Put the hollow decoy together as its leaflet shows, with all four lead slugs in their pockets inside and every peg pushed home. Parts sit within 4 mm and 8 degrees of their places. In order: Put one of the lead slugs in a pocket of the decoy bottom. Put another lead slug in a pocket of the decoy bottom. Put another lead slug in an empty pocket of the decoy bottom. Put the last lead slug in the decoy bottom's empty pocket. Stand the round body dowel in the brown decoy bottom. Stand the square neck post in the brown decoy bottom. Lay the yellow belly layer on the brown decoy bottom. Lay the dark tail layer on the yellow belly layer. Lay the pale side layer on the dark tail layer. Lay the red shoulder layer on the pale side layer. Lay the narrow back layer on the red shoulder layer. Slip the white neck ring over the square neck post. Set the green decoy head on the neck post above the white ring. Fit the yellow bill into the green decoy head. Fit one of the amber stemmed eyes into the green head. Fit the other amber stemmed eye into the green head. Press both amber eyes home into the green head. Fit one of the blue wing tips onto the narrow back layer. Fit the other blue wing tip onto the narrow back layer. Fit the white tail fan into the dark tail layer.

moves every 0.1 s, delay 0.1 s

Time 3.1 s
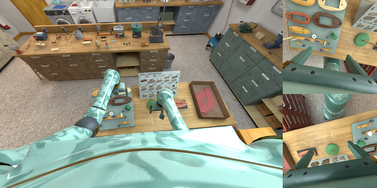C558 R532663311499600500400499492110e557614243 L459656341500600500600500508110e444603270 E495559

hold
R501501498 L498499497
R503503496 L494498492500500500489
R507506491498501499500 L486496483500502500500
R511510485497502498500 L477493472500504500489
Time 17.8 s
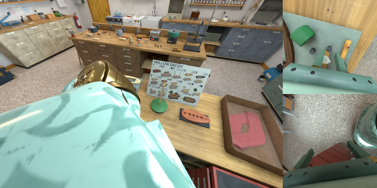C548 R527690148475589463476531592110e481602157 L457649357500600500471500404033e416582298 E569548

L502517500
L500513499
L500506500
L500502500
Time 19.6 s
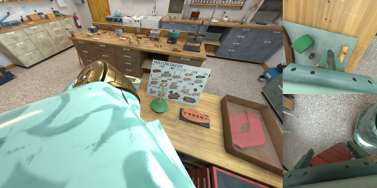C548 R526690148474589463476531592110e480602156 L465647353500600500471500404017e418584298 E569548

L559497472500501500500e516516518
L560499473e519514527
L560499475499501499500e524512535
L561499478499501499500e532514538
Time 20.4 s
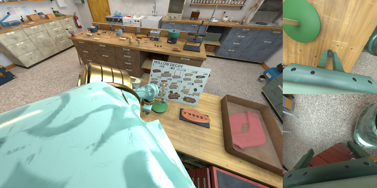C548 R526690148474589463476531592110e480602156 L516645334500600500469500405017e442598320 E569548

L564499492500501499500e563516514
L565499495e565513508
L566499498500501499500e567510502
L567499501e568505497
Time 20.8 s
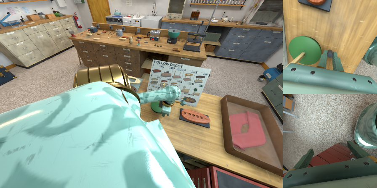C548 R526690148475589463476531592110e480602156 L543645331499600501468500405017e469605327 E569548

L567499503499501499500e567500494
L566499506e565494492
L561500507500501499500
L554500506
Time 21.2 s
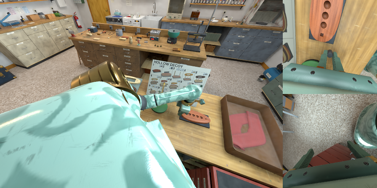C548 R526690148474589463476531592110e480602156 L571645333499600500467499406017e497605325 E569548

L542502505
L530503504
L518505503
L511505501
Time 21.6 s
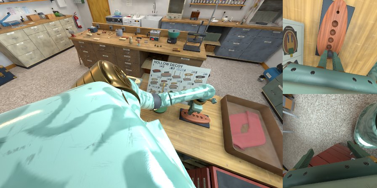C548 R526690148474589463476531592110e480602156 L587646335500600500467500406017e515599323 E569548

L505504500
L502502500
hold
hold
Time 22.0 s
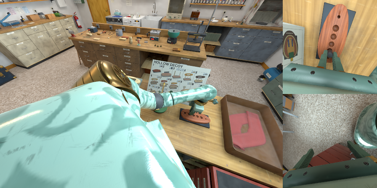C548 R526690148474589463476531592110e480602156 L589648335500600500466500406017e518598323 E569548

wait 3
L499501501
L499503501499501500500
L500505500
L500505500
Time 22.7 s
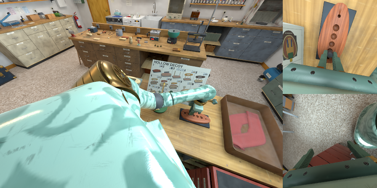C548 R526690148474589463476531592110e480602156 L589649335500600499466499406017e517598323 E569548

L500505500
L500506500
L500505500
L500505500
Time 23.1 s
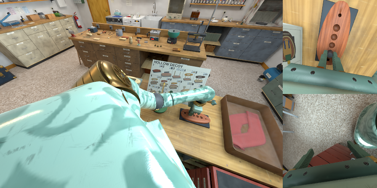C548 R526690148474589463476531592110e480602156 L589651335500600499466499406017e518598323 E569548

hold
L499501500
hold
hold
L500500500500500500500
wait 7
L500500500500500500510
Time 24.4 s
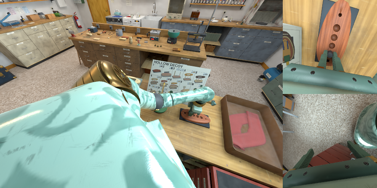C548 R526690148474589463476531592110e480602156 L589652335500600499466499406017e517598323 E569548

hold
hold
hold
L500498500
L500493500
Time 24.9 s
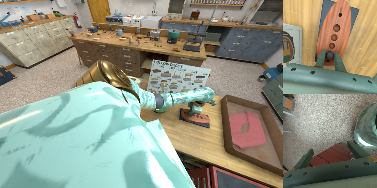C548 R526690148474589463476531592110e480602156 L589652335500600499466499406027e517598322 E569548

L498487500
L490481497500499500500
L479479494500498500506
L463483491500496500500
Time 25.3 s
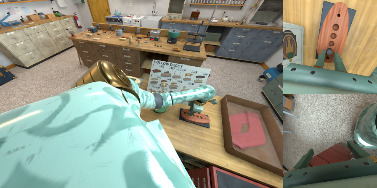C548 R526690148474589463476531592110e480602156 L588648335501600499466500406027e516599323 E569548

L450490487499495500500
L442496485499494501500
L438498485500492501500e441506513
L435498487500492501500e436496520
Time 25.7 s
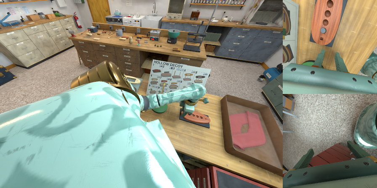C548 R526690148474589463476531592110e480602156 L568642330501600499473500404033e497605324 E569548

L433498489499493501500e434491517
L432498494499493501500e433489509
L433498498499492501500e432486501
L434498504500492501500e433482495
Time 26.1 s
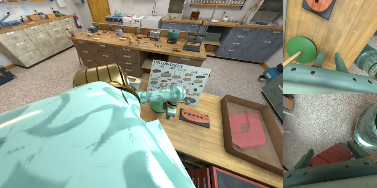C548 R526690148474589463476531592110e480602156 L540641326502600500484500401033e469603330 E569548

L435498510500492501500e434479487
L436498516500493501500e437477479
L438498521500493501500e443477471
L440498526500493501500e452480465
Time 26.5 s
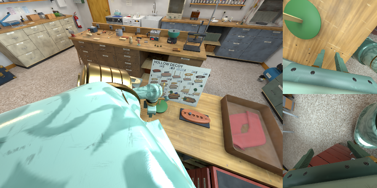C548 R526690148474589463476531592110e480602156 L513640330502600500495500400033e440595324 E569548

L441498532500492502500e463487460
L442499537501492502500e474489465
L444499542501492501500e480488476
L447498546501492501500e487490488
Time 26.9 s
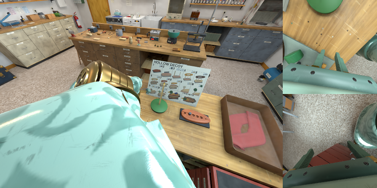C548 R526690148474589463476531592110e481602157 L491639340501600499505499400033e424588309 E569548

L450498549500492501500e494493498
L453501549500492501500e499497504
L458505545501493500500
L467512535501495500500
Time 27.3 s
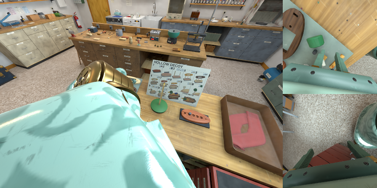C548 R527691148475589463476531592110e481602156 L467639362500600499517499401033e421585307 E569548

L477516524501497501500
L487516513
L495514506
L498509502
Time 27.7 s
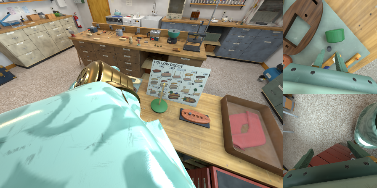C548 R527690148474589463476531592110e481602156 L457645373500600499522499402033e423587310 E569548

L499504501
hold
hold
hold
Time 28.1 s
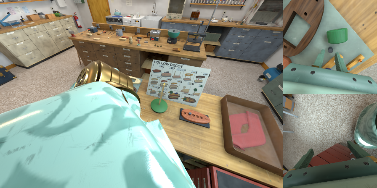C548 R526690148474589463476531592110e481602156 L457648374500600500522500402033e424588309 E569548

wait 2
L500506499
L500512498500499499500
L500516498e507510495
L500517499500500500500e508511496
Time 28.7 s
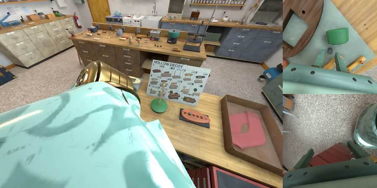C548 R526690148474589463476531592110e481602156 L456651373501600500523500403033e425590309 E569548

L500512500
L500506500
hold
hold
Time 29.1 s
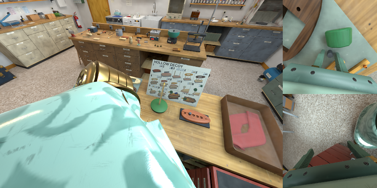C548 R526690148474589463476531592110e480602156 L456655373500600500523500403033e427592308 E569548

L500500500500500500467
hold
hold
hold
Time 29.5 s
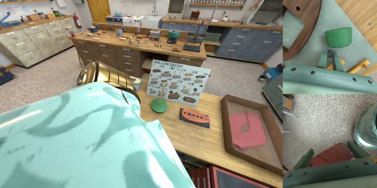C548 R526690148474589463476531592110e480602156 L456655373500600500523500403018e427593308 E569548

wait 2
L500492500
L501482499
L506468494
L513459487500502500500
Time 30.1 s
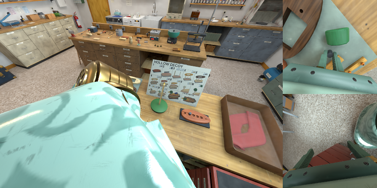C548 R526690148475589463476531592110e480602156 L457650373500600500523500403018e426591308 E569548

L525462474499504500500e486483499
L536472463499506500500
L544485455499507500500
L548496452499508499500e501501501
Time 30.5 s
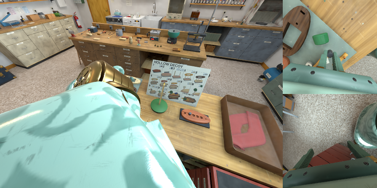C548 R527690148475589463476531592110e481602156 L469636361500600501516501401018e420584307 E569548

L551502453499508499500e508508506
L553504455499508499500e514510516
L554504459499507500500e521512526
L555504464499507499500e530515533
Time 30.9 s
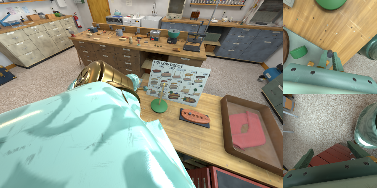C548 R527690148475589463476531592110e481602156 L490637341500600500505500400018e423586311 E569548

L556504469500507499500e538516537
L556504473500507499500e547517536
L557503479499507499500e554518530
L558503483499507499500e559519522
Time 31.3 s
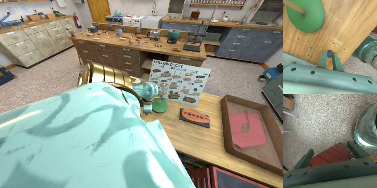C548 R526690148474589463476531592110e480602156 L510639330500600501496501400018e438592326 E569548

L560504487500507499500e563520514
L563504490500506499500e566519506
L566503495499507499500e568517499
L567503500500507499500e567513492
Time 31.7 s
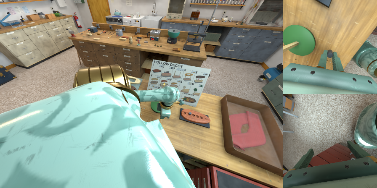C548 R526690148475589463476531592110e480602156 L539641324500600500485500401018e465601332 E569548

L567503504500507499500e566508488
L567503508500508499500e564502486
L565503511500508499500e561496487
L562503513501507499500e557490488
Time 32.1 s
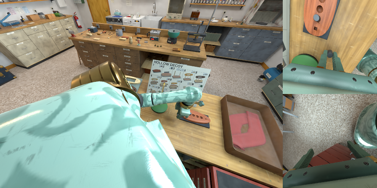C548 R526690148475589463476531592110e480602156 L566643326499600499474499403018e493604328 E569548

L556503513501506499500
L549503512501505499500
L537504509
L526504507
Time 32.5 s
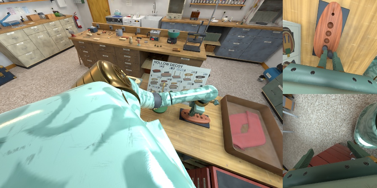C548 R526690148474589463476531592110e480602156 L589645331499600500467499406018e515598324 E569548

L517505504500501498500
L510504503
L505503501
L502501500
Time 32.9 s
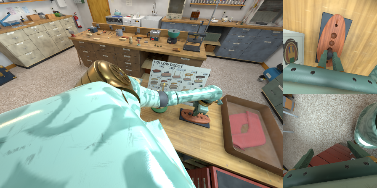C548 R526690148474589463476531592110e480602156 L595647333500600500466500406018e523594323 E569548

hold
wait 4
L500501500
L500503500
L500505500
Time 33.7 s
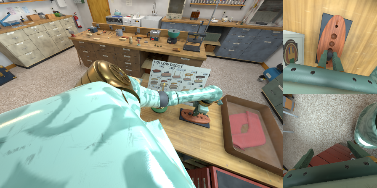C548 R526690148474589463476531592110e480602156 L595648333500600500466500406018e523594323 E569548

L500505500
L500505499
L500505499
L499505500
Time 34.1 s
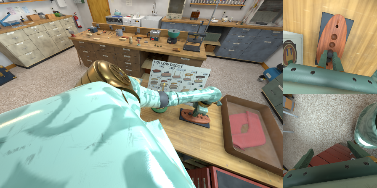C548 R526690148474589463476531592110e480602156 L595650333500600500466500406018e523594322 E569548

L499505501
L500504500
L500502500
hold
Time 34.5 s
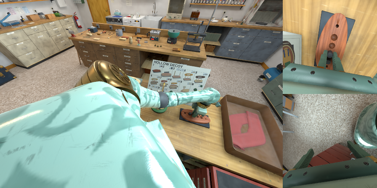C548 R527690148474589463476531592110e481602157 L595652333500600500466500406018e523594322 E569548

hold
L500500500
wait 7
L500500500500500500510
L500500500500500500509
hold
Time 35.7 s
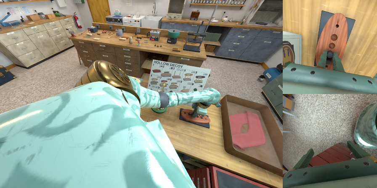C548 R526690148474589463476531592110e480602156 L595652333500600500466500406028e523594322 E569548

hold
L500498500
L500493500
L498487500
L491481498500496500500
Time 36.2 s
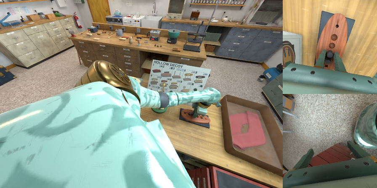C548 R526690148474589463476531592110e480602156 L595651333500600500466500406027e523594322 E569548

L482480496499491500506
L474486495500486500500
L469493494500481500500
L466497493500477500500
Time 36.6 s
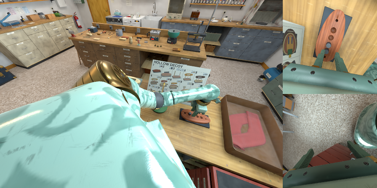C548 R526690148474589463476531592110e480602156 L590644332501600499474500403033e516598324 E569548

L465499493500475501500
L465500493500475501500
L465500493499475501500
L463501493499474501500
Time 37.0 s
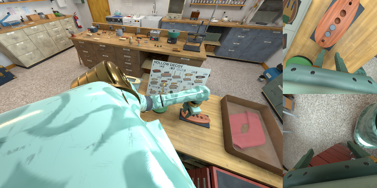C548 R526690148474589463476531592110e480602156 L574643329501600500512500401033e503605323 E569548

L462501494500473500500
L460501494500472500500e460500511
L458500494500471501500
L456501495500469501500
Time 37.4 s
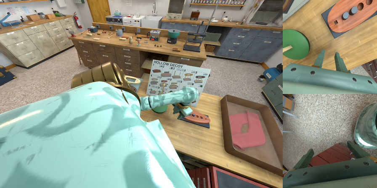C548 R526690148474589463476531592110e480602157 L558643326502600500549500413033e487607325 E569548

L454501495499468501500
L452501496499466501500e452495497
L450500498500465500500e450494492
L448500499500464500500e447492488
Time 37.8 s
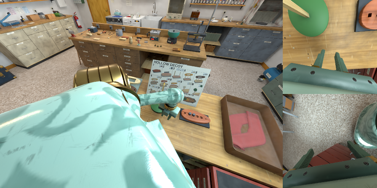C548 R526691148474589463476531592110e480602156 L539644324501600500583500444033e468605326 E569548

L447501500500464501500e447489484
L447501501500463501500e448487477
L448501502500463501500e450486469
L448501504500463501500e454487459
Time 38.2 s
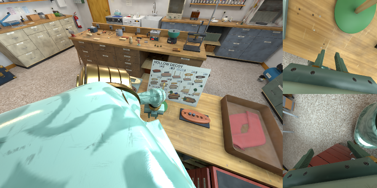C548 R526690148474589463476531592110e480602156 L517644324501600501600499495033e445601319 E569548

L447501506500463501500e460488450
L447501507500464501500e465486449
L447500508501464501500e470483452
L448500510501463501500e476483455
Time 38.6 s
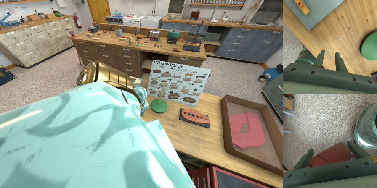C548 R527691148475589463476531592110e481602156 L495644327500600500588500547033e428595300 E569548

L448501511500463500500e485486456
L449501512500464500500e495493456
L449500514501464501500e506501459
L450500514501463501500e507501470
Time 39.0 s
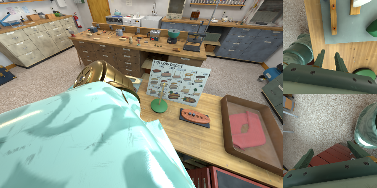C548 R527690148475589463476531592110e481602156 L473644331500600500551500586033e421589281 E569548

L450501515500464500500e509505479
L451502515500466500500e509507487
L455502514500469500500e504503495
L462503513500478501500e499499501
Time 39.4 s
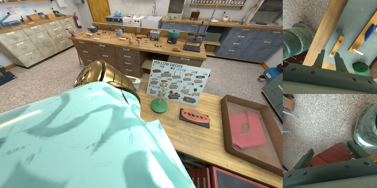C548 R527690148475589463476531592110e481602156 L451644338501600500500500600033e424591271 E569548

L469504511501488501500e499499503
L479505508501495501500
L488506504
L495504502
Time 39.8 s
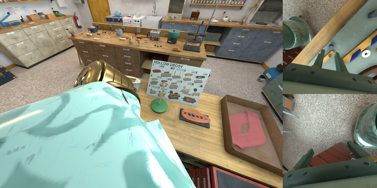C548 R527691148475589463476531592110e481602156 L438646342500600500478500597033e424590271 E569548

L498502501
L500501500500500500500
hold
hold
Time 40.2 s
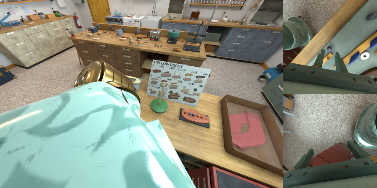C548 R527690148475589463476531592110e481602156 L436647343500600500477500597033e424591271 E569548

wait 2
L500506500
L500512499499500499500
L500516499
L499517500
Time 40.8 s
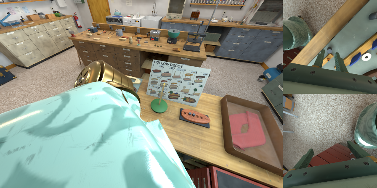C548 R527691148474589463476531592110e481602156 L436650343500600500477500597033e425592271 E569548

L499513500
L500506500
hold
L500500500
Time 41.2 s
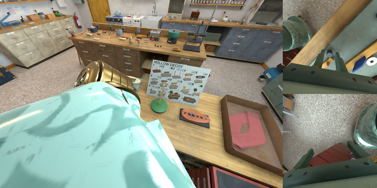C548 R527690148474589463476531592110e481602156 L436655343501600499478501597033e427594271 E569548

L500500500500500500467
hold
hold
hold
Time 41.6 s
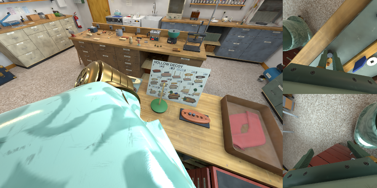C548 R527691148475589463476531592110e481602156 L436656343501600499478501597018e427594271 E569548

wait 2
L500492500
L502483499500501500500e496496499
L512476499500504500500
L525473498500509500500
